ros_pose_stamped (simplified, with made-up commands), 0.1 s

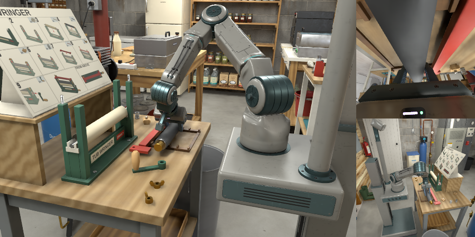R 393 -139 37, 1 -62 -78, 100 1 1, 44. Base. Camera 92 895 461, 25 -91 -34, -96 -27 2
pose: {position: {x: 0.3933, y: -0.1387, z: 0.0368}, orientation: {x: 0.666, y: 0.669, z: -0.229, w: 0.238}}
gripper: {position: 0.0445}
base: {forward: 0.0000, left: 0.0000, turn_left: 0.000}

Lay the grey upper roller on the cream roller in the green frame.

pose: {position: {x: 0.3941, y: -0.1375, z: 0.0877}, orientation: {x: 0.667, y: 0.668, z: -0.228, w: 0.239}}
gripper: {position: 0.0354}
